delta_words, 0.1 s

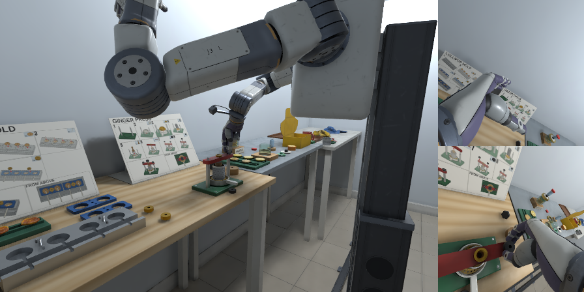R 42 223 1064, 0 100 -1, -22 1 97, 22, tips 16 30 124, 24 65 125, 7 67 125, -10 42 57, -22 42 51. L -219 -237 816, 17 34 92, 98 -9 -15, 96, tips 15 12 123, 21 -106 124, 4 -106 125, -13 -107 122, -28 -104 102. Base. Camera 368, 0 19 98, 100 -1 0

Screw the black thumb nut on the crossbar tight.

R right 2 away 1 cw 29 close 15t501522492i499490497m499491497r500500500l501499501 L right 1 B500500500
